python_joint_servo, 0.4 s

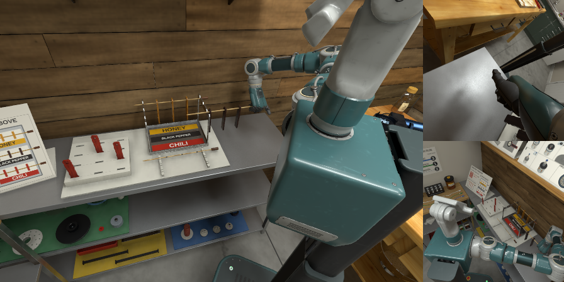R joints 73 103 -95 91 104 -89 -161, 248 -567 141, 24 -10 -97, -78 57 -25, 0, tips 54 100 78, 23 47 56, 5 45 53, -12 42 47, -29 43 47. Torso joints 758. Base. Camera 146 370 760, 23 -71 -67, -93 -37 7
arm.servo_j([1.277, 1.799, -1.653, 1.582, 1.822, -1.546, -2.811])
arm.gripper.move(0.000)
arm.move_thumb(0.054, 0.100, 0.078)
arm.move_index(0.023, 0.047, 0.056)
arm.move_middle(0.005, 0.045, 0.053)
arm.move_ring(-0.012, 0.042, 0.047)
arm.move_little(-0.029, 0.043, 0.047)
torso.move(0.758)
base.move(0.000, 0.000, 0.000)

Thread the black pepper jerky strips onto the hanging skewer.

arm.servo_j([1.277, 1.806, -1.654, 1.589, 1.824, -1.544, -2.813])
arm.move_thumb(0.055, 0.100, 0.078)
arm.move_index(0.023, 0.048, 0.055)
arm.move_middle(0.005, 0.047, 0.053)
arm.move_ring(-0.013, 0.043, 0.047)
arm.move_little(-0.029, 0.044, 0.047)
